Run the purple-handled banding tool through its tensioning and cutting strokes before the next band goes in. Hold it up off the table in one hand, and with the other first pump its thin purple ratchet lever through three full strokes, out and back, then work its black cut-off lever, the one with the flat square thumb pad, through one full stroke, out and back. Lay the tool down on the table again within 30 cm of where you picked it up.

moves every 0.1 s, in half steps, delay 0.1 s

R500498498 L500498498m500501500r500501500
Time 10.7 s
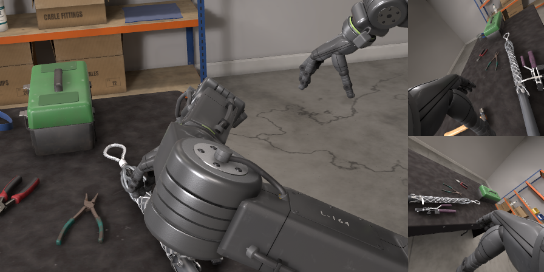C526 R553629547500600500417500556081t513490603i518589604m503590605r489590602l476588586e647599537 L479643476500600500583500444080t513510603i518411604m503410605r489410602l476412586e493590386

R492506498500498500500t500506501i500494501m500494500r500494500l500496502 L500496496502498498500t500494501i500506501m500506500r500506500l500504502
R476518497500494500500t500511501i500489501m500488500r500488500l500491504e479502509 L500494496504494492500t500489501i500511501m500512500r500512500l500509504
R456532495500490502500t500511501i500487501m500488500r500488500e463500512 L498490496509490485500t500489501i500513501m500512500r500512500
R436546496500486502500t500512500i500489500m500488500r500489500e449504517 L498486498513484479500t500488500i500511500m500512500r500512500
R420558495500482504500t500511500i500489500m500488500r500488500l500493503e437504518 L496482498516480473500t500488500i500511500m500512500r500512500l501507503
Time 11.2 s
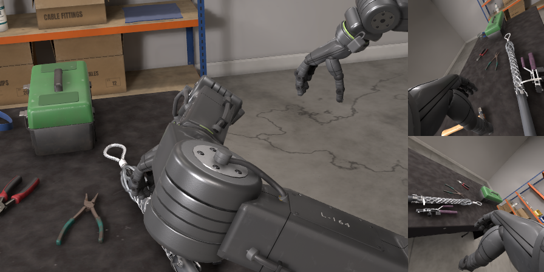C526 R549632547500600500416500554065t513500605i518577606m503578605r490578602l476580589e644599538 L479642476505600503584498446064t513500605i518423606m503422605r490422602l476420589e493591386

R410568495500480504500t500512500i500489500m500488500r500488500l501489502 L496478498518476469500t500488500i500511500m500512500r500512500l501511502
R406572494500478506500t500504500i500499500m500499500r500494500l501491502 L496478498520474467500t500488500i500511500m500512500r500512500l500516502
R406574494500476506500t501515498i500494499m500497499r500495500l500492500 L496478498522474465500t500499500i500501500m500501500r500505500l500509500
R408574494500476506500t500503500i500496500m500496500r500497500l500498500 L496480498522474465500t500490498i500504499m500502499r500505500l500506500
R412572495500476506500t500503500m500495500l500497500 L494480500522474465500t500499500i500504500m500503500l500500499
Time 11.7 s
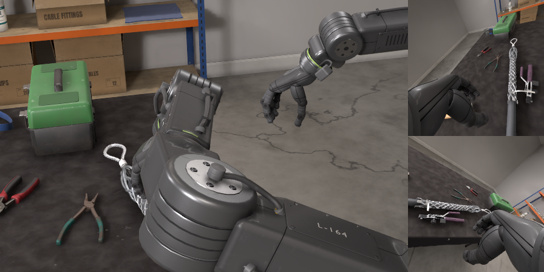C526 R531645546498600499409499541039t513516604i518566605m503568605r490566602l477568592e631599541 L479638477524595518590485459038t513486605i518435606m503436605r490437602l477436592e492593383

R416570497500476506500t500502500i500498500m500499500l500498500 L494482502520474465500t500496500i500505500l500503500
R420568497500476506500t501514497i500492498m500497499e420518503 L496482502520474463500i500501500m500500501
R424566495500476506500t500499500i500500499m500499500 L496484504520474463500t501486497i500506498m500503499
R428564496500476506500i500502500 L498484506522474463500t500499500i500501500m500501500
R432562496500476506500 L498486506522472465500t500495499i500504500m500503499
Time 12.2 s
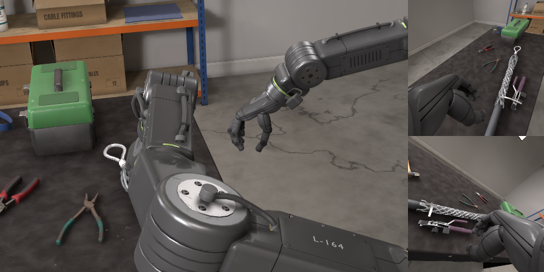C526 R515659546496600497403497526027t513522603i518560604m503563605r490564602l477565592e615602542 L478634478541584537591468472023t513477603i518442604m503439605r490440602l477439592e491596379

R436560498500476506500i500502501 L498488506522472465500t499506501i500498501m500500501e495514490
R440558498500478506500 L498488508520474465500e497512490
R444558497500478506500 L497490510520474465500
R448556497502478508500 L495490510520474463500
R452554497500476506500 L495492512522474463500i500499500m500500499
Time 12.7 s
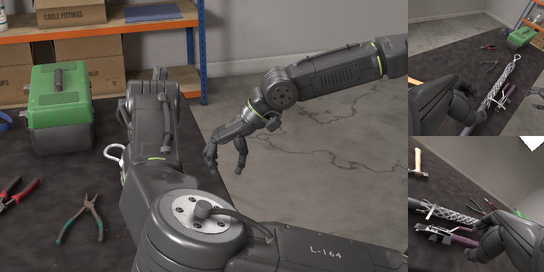C526 R501672545494600496401494509035t513516604i518563605m503563605r490564602l477565592e600612541 L477631481551564558584448484027t512481604i518441605m503440606r490440602l477439592e490600377

R456550497500476506500 L497494512522474465500
R460548500500476506500 L497494514522474465500
R466546498500476506500 L499496514520472465500
R470546498500476506500 L497496516520472463500
R474544498500476506500 L499496518520472465500
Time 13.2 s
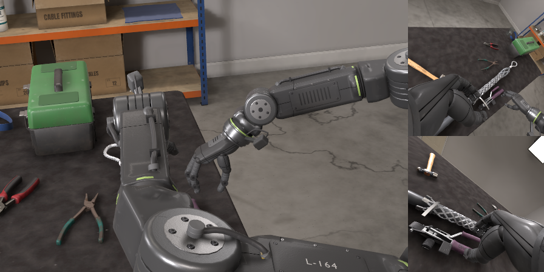C526 R493681545492599494401491494035t513516604i518563605m503563605r490564602l477565592e593622539 L477630484551544574573433489028t512481604i518440605m503440605r490440602l477439592e489603375

R478542499500476506500 L499496520522474465500
R480540499500478504500 L499498520522474465500
R484538499500478504500 L499500520522474465500
R488534497500478504500 L499500520520474467500e498510502
R494528498500480504500 L499502520518478469500
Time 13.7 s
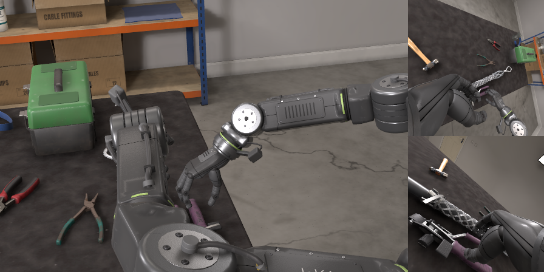C526 R489690545490599492404488476035t513516604i518563605m503563605r490564602l477565592e584634534 L475629489543518588556418490028t512481604i518440605m503440605r490440602l477439592e488608374

R498522498500484504500 L501500516516482475500
R500518498500488504500 L501500514511486481500
R502512498500492502500 L502500508509490487500
hold
R502500498
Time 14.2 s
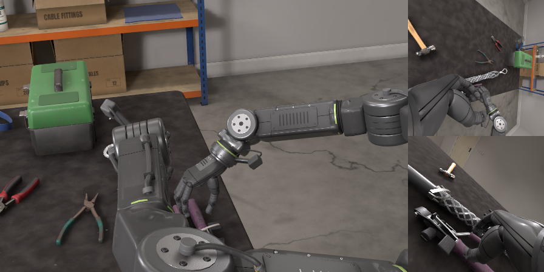C526 R488694545489599490406486468035t513516604i518563605m503563605r490564602l477565592e582638532 L475629492536506593546412488028t512481604i518440605m503440605r490440602l477439592e488608375

hold
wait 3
R504496498
L504498498
hold
hold
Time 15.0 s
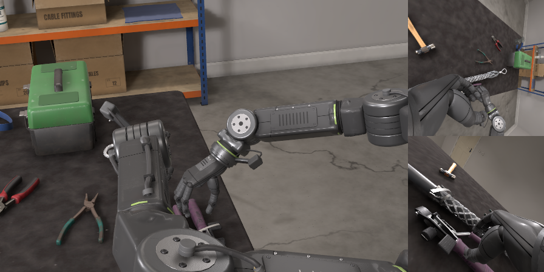C526 R488694545489599490406486468035t513516604i518563605m503563605r490564602l477565592e582638532 L475629492536505593545412487028t512481604i518440605m503440605r490440602l477439592e488609375

hold
R504500496 L502498498
R504510496
R506522496
R504532496
R504538496
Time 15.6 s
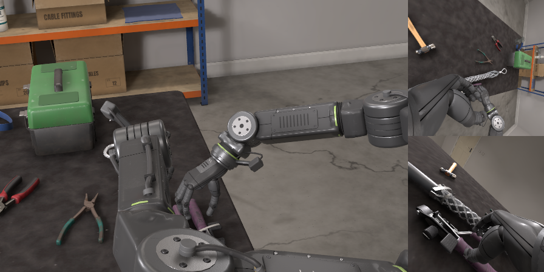C526 R488696544489599490406486468035t513516604i518563605m503563605r490564602l477565592e582639532 L475629492536505593545412487028t512481604i518440605m503440605r490440602l477439592e488609375

R502534498
R502530498
R502522498
R504514498
hold
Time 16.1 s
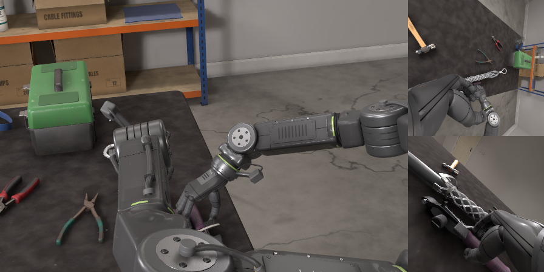C526 R488702544489599490406486468035t513516604i518563605m503563605r490564602l477565592e580643530 L475629492536505593545412487028t512481604i518440605m503440605r490440602l477439592e488609375

hold
R502500498
Rt500503500i500497500m500497500r500497500l500498500
Rt500505500i500495500m500495500r500495500l500496500
Ri500495500r500495500l500496500
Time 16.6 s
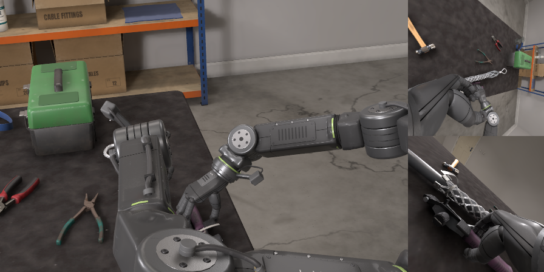C526 R489703544489599490406486468033t513517604i518562605m503562605r490562602l477564592e580644529 L475629492536505593545412487028t512481604i518440605m503440605r490440602l477439592e488609375

Rt500504500i500495500m500495500r500495500l500496500
Rt500501500i500499500m500499500l500496500
R502498496t500510498i500494499m500498500r500494500l500494500
Rt502520494i500490497m500496498l500495500
Rt502523492i500488496m500495498r500497500
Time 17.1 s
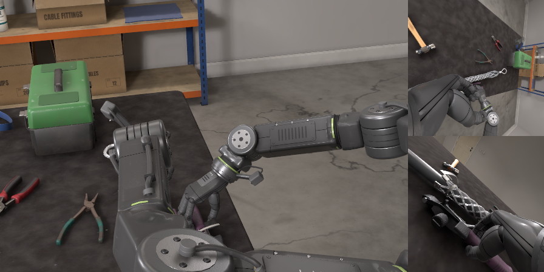C526 R489703544489599490406486468021t513523604i518556605m503556605r489555603l477556592e580644529 L475629492536505593545412487028t512481604i518440605m503440605r490440602l477439592e488609375

Rt502519494i500490497r500496499
Rt502522493i499487496m500495499r500495498l500497500
R500498498t503526489i499484494m500493498r500494498
Rt503528488
Rt503529487i499483494m500493498r501496499l500498500
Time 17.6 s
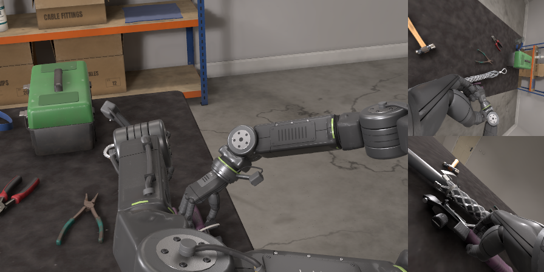C526 R488703544489599490406486468018t513524604i517555605m503554604r489553602l477553592e580644529 L475629492536505593545412487028t512481604i518440605m503440605r490440602l477439592e488609375

Rr501496499
hold
Ri500482494
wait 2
R502494498
R502488498e498488500
R502474498
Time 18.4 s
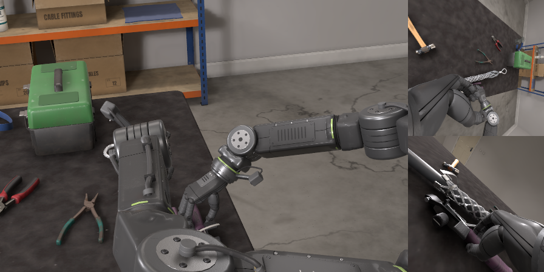C526 R488703544489599490406486468018t514524604i517555605m503554605r490553602l477551592e580643529 L475629492536505593545412487028t512481604i518440605m503440605r490440602l477439592e488609375

R506462498t501528488
R524456501
R546458505502498502500
R562448508501490510500
R568432508503482518500
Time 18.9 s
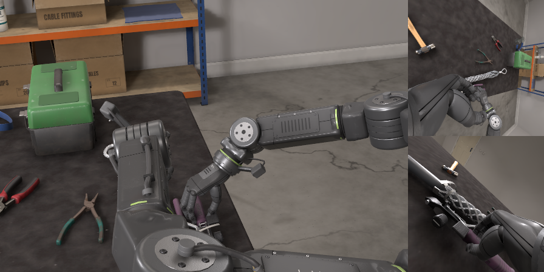C526 R492697545488599491406486468018t513524604i516555605m503554605r490552602l477551592e587638535 L475629492536505593545412487028t512481604i518440605m503440605r490440602l477439592e488608374

R564406504504474528500
R556384497504470532500e584474533 L502498500
R545366489506468534500e569470526 L501498512500504500500
R531356480506466534500e553470517 L500498528500508500500
R518352469506468532500e533468512 L499498550500516500500
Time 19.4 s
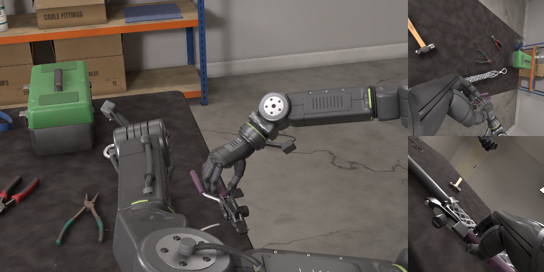C526 R502678545472595491417471452018t513524604i516555605m503554605r490552602l477551592e604633542 L475629493536505593545412487028t512481604i518440605m503440605r490440602l477439592e487609376

R508352460504468532500e520470507 L498498570500522500500
R499354448504470530500e506468504 L501498586500530500500
R494360440504470530500e494472502 L504498594500536500500
R490376433504472528500e488478499 L513498587502538500500
R490396433503476524500e482482499 L518498573502538500500
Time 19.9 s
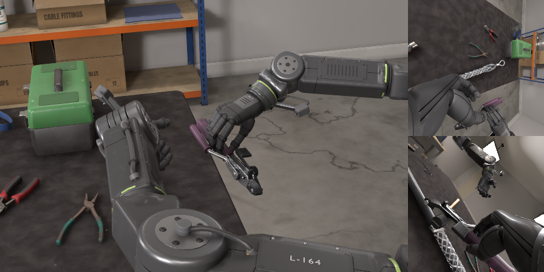C526 R502653538456589487435459437018t513524604i516555605m503554605r490552602l477551592e607628544 L475629506550506586542412481028t512481604i518440605m503440605r490440602l477439592e487613392

R490420439503480520500t500529488m501494498e484486497 L521500551502530500500
R491442451501486516500 L520498533502524500500
R494462466 L515498517
hold
R501490490500498502500
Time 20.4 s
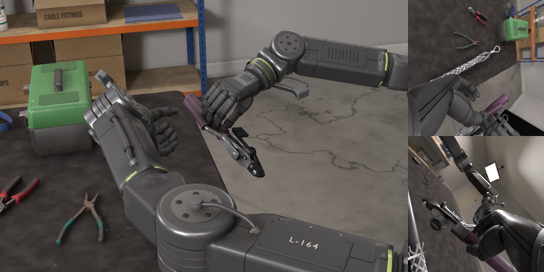C526 R500638527447583482449452428018t512523604i517554605m503553604r490552602l477551592e606625543 L478629517567505574537412472028t512481604i518440605m503440605r490440602l477439592e492617409

hold
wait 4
R502496496 L500498494
hold
hold
R502496496 L502498494
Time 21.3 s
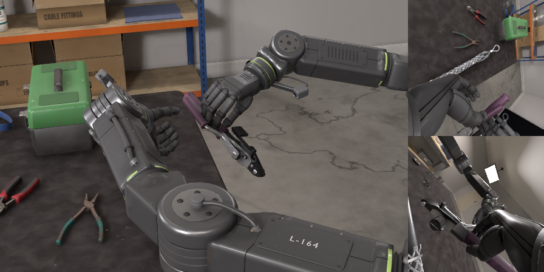C526 R500637526446582482450451428018t512523604i517554605m503553604r490552602l477551592e605625543 L478629517568505574537412472028t512481604i518440605m503440605r490440602l477439592e492617410

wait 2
Rt502530487i501484494m500495498
L504496498500500502500
L512492503496496508500
Ri498485495l499498500 L522486507493492518500
L529482512489488523500
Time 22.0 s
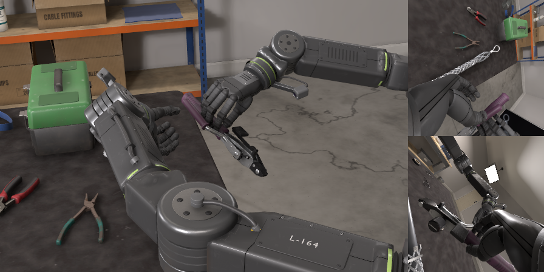C526 R500637526446582482450452428018t512523604i519554605m503553604r490553602l477551592e605625543 L479628518566508574541412474028t512481604i518440605m503440605r490440602l477439592e492615409

L533482514488488525500
Rt503530487i499484494l500501500 L535490522491490519500
L536498530t500499500i500501500m500501500r500501500
L534504532t501496500i500502500
Rl501499499 L528506528t500499500r500502500l500502500
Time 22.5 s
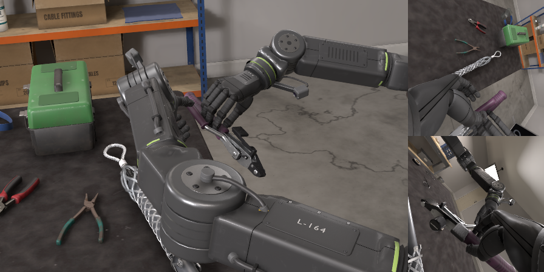C526 R500637526446582482450451428018t512523604i517554605m503553604r490552602l476552592e605625543 L485627523560520577552417481026t512480604i518441605m503441605r490440602l477439592e494609412

L521504519t500498500r500503500l500504500
L513502511t501491498i500505499m500502500r500503500l500503500
Lt500498500i500502500m500503500
Lt500494499i500504499m500502500
Lt499503501i500500501
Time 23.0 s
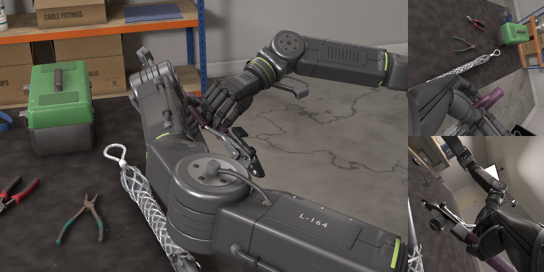C526 R500637526446582482450451428018t512523604i517554605m503553604r490552602l477551591e605625543 L488628526560520577552417482017t513474603i518446605m503443605r490444602l477442592e495609415

Lt500499500i500501500r500504500l500504500
Lt501493498i500504499m500502499r500505500l500505500
Lt500498501i500504500m500504501
Lt500499501r500505500l500506500
Lt499505502i500497501m500504501r500505500l500506500
Lt500504500i500497500m500506500r500501500l500506500
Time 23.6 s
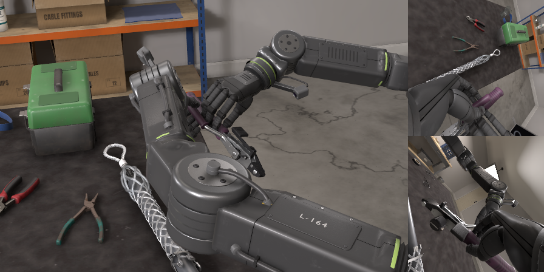C526 R500637526446582482450451428018t513523604i517554605m503553604r490552602l477551591e605625543 L488628526560520577552417482013t513473604i518448605m503446606r490448602l477447592e495609415

Lm500506500l501506500
Lm500506500
Lt500496499i500502499m500501499r500501499l501500500
Lt501487497i500506499m500502498r500502499
Lt502480494i500510497m500504497r500503499
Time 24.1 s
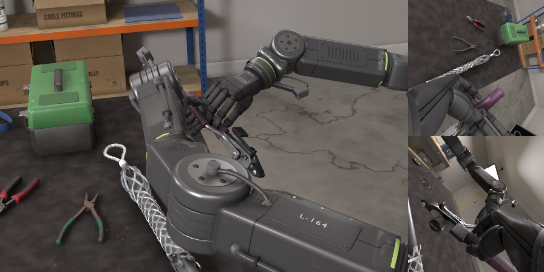C526 R500637526446582482451451428018t512523604i517554605m503553604r490552602l477551591e605626543 L488628526560520577552417481014t513476604i518446605m503452606r490450602l477453592e495609415

Lt502479493i499510497m500507497l500501499
Lt502482493m501509496r501503499l500502499
Lt501482493i499509497m501510496r501504499l500504499
Ll501503499
hold
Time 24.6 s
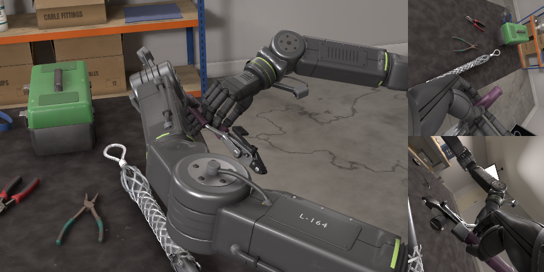C526 R500637526446582482450451428018t512523604i517554605m503553604r490552602l477551591e605625543 L488628526560520577552417481008t513471604i517450604m504451606r490451602l477454592e495609415

Lt501481492l501501500
hold
hold
Rm501496499r500497499 L506490494506502504500
L510484493513504511500
L521470487527510524500e486494467
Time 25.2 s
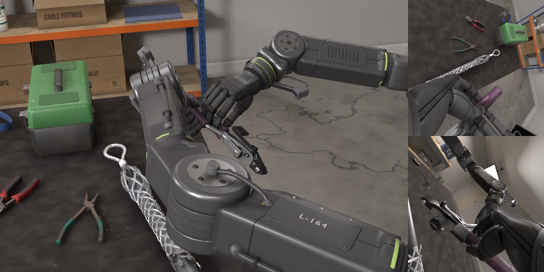C526 R500637526446582482451451428018t512523604i517554605m504553605r489552602l477551591e605625543 L488627526560520577554418479008t513471604i517451604m504451606r490451602l477454592e494609414

L533458480540516535500
L548448467553522547500
L561444456565528558500t501482493m500510495r500505498l500501499
L574446444574532567500
L584452435578534571500e475526418
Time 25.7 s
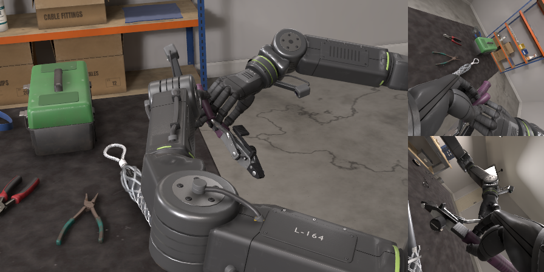C526 R501636526445581481451451428018t513524604i517555606m505554605r489553603l478552591e606626543 L495620522564515575569447452007t513470603i517449605m503450606r490449603l477453592e491609404

L589468427580534571500t501484494i500511496r500505498e478542427
L583484423578534569500t501483493r501505498e480592437
L575498426570532562500e489660455
L560508434561526554500
L541510448548518539500t501481493i500508497r500503499
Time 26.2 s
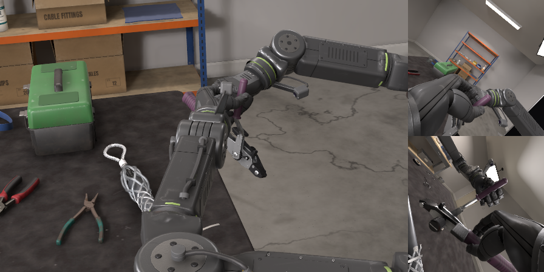C526 R500637526446582482451452428018t512524604i517554605m504554605r489553603l477552591e605626543 L510615509574513566565512425008t513472604i517451604m503452606r490451602l477454591e486620389

L526508464532512526500
L513502485512504507500
L500496504494498492500
L485490523476492474500e489430509
L470488538460484462500e492426526
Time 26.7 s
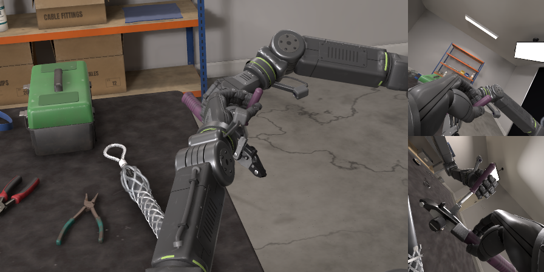C526 R500637526446582482451452428018t512524604i517554605m504554605r489553603l477552591e605625543 L513616505576512564560528425008t512472604i517451604m503452606r490451602l477454591e487636388

L453490551445478449500e498430540
L440498562434472440500e504436558
Re496500500 L430510568424466431500t502480492i500506498m501508496l499500500e510436569
Rt504530487i500484494m499494498l499499500 L426524568418464427500e519438583
L426538560418464427500e525446588
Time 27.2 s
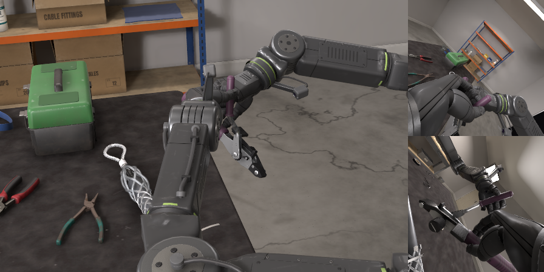C526 R500637526446582482451452428018t512524604i517554605m504554605r489553603l477552591e605626543 L501616518569512571571470436008t513472604i518451604m504452606r490451602l477454591e488623398

L431548550420466429500
L442552539428468435500
L452556527437472444500
L469546518452480459500
Rr500495498l501499500 L481530509470486472500
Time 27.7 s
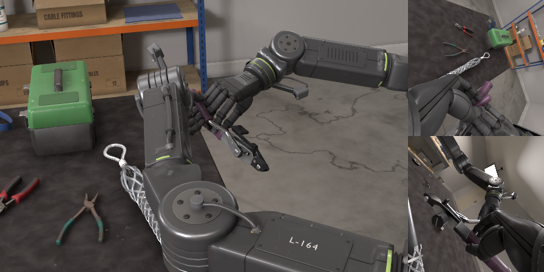C526 R500637526446582481450451428018t514524604i518555605m503553606r489553603l476551591e605626543 L489625525561518577557423472008t513472604i518451604m504452605r490452601l477454591e492617411

L496506500491496491500
L508488493507502508500
L523470485526510526500
L533456478542516539500
Rr501497499 L548448467555522549500i500508497l501501500e470518432
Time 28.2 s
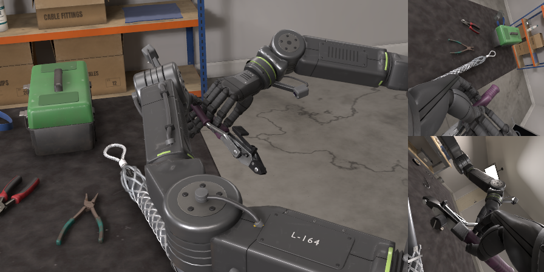C526 R500637526446582482451451428018t514524604i518554605m503553605r489552602l477550591e605625543 L489626526561519577557422474008t513472604i518451605m504452606r490451602l477454591e493617414

L561444456567528558500e469520420
L576446445574532567500t501483494i499510496m499511495e471534414
Rt501528488i500482493m500494497e490500497 L584452435580534571500e477546416
L585470427580534571500
L577484423578534569500
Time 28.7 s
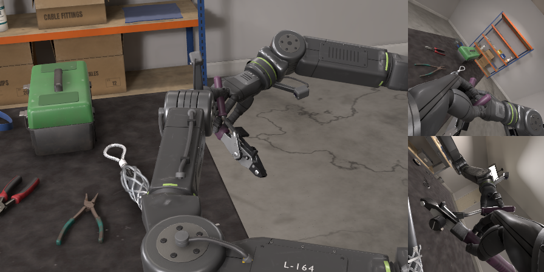C526 R500637526446582482451451428018t513524604i519554605m503554605r489553602l478551592e606626543 L501616517568513572572473437008t513471604i517450604m502452606r489451602l477454591e488621399

Rt502529487i498485494 L569496426570530562500
L558504433563526554500t502481492i500508497m502509496
L543508451548518541500
L528508464532512528500
L515504479519508515500
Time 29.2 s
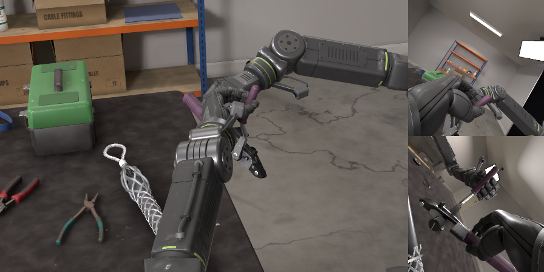C526 R500637526446582482451452428018t513524604i518554605m503554605r490553602l478551592e605625543 L513616504576513564558531425007t513472604i518451604m504452606r489451602l477454591e488639387

hold
Ll499501500
hold
L504498496
hold
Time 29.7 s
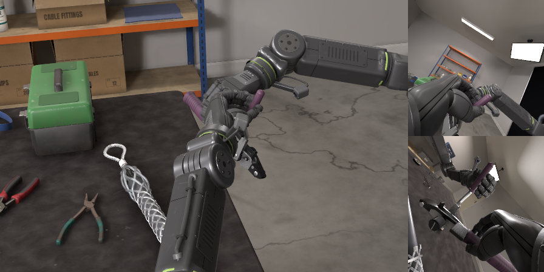C526 R500637526446582482451452428018t513524604i518554605m503554605r490553602l478551592e605625543 L514617503576513563555536425007t513471604i518451604m504451606r489451602l477454592e489645388

L504498498498498498500
L500494504493496492500
L493492512485494485500
L480488525472490472500
L468488538458484461500e487396515
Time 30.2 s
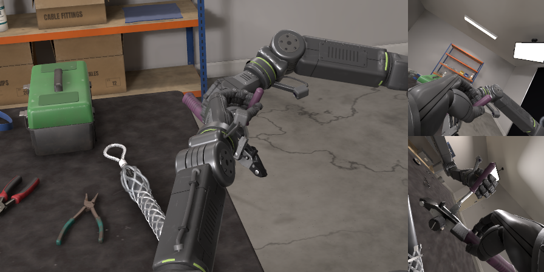C526 R500637526446582482450452428018t513524604i518554605m503554605r490553602l478551592e605625543 L513616505576512564559528424008t513472604i518451604m504452606r489451602l477454592e487637388

L451490551443476448500
L440496562434470440500
L428510568424466431500
L424524567420464427500
L426538560418464427500
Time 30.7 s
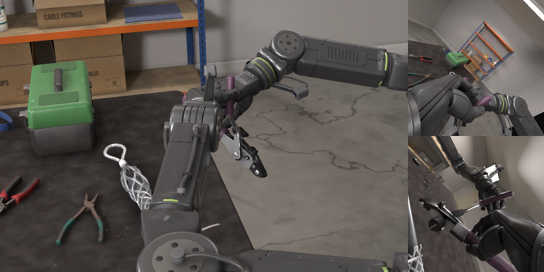C526 R500637526446582482450452428018t513523604i518554605m503554605r490553602l478551592e605625543 L501616518569512571571470436008t513472604i518451604m504452606r490451602l477454592e488621397

L431548550420466429500i500507498m500508496l498500500
L442552539428468435500e535464590
L452554529437472442500r500500501l500499500
L469544518453480457500
R502492494t500528488i499482494m501493496 L481530509468486472500
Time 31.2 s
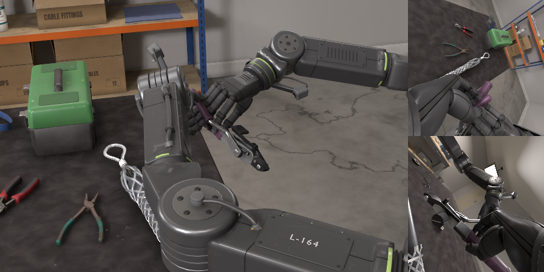C526 R500637526446582481450451428018t514524604i518555605m503554606r489553602l477550591e605625543 L489625525561518577557423472007t513473604i518452604m503453605r490452602l476454592e492616410

L496506500491496491500i499506497r500503499l500501500
L508486493509502509500
L523468485526510526500
L533456478542516539500
Rt501529487i498484494m500494497r500497499 L548446469555522549500e472514432
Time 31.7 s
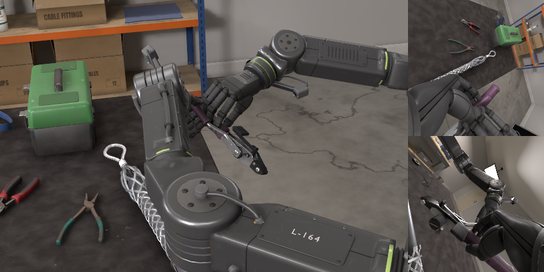C526 R500637526446582482451451428018t514524604i519554605m504553605r489553602l477550591e605625543 L489626526561519577557422474007t513471604i518451604m503452606r489452602l476454592e493615413

L561442458567528558500t501483494i499509497r501505498e471522422
L576446445574532567500
L586452435580534571500i500512496m501511495
L589468427580534571500i500511496r501504498l501500500
L579484423578534569500
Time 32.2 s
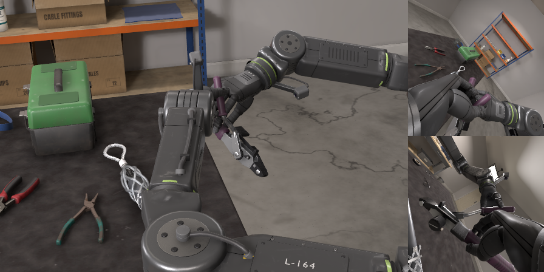C526 R500637526445582482451451428018t513524604i519554605m503554605r489554602l477552592e606626543 L501616517568513572572473437007t513471604i518451604m503452606r490452602l477455592e488619398

L569496426570532562500t501481493i499508497m500508496r500503499
L558506435563526554500
L543510451548518541500
L528508466532512526500
L511502485511504509500
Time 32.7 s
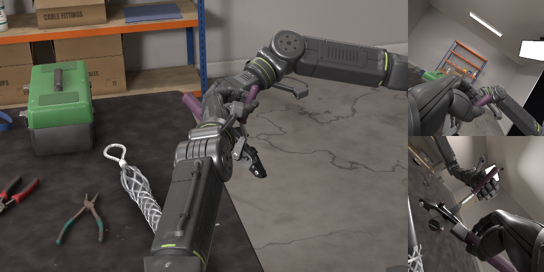C526 R500637526446582482451452428018t513524604i519554605m503554605r489554602l478551592e605625543 L513616505576513564558531425008t512472604i517451604m503452606r489451602l477454592e488639387

L500496504494498492500t502481492l499501500
L485490523475490476500
L470488538460484462500e489390519
L453490551445478449500e496400536
Re496500500 L440498560434472440500e505420552
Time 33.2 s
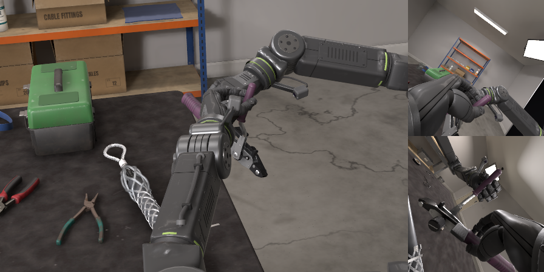C526 R500637526446582482450452428018t513524604i519554605m503554605r489554602l477551592e605625543 L511615508575512566564516425008t512472604i517451604m503452606r489451602l476454592e487631388

L430510566424468431500l499499500
L424524567418464427500
L426538560418464427500
L431548550420466429500
L442552539428470435500t502481493l501501500
